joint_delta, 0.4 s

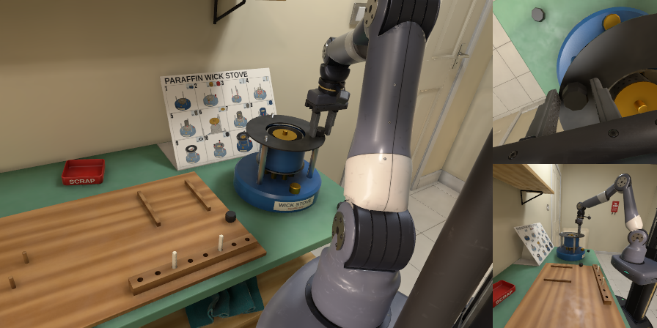R joints 51 31 79 0 70 154, 359 -361 215, 1 0 -100, 41 91 0, 40. Torso joints 497. Base. Camera -44 524 650, 51 -69 -51, -77 -64 10

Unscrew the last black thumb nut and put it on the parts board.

R500501498500502496481
